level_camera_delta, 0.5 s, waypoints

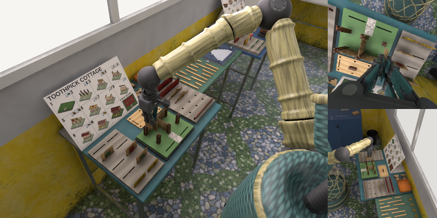R -38 714 612, 0 100 -1, -57 0 -82, 3. Camera 890, 2 72 69, 100 -3 0

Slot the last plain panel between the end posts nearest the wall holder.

R504513508501505500497
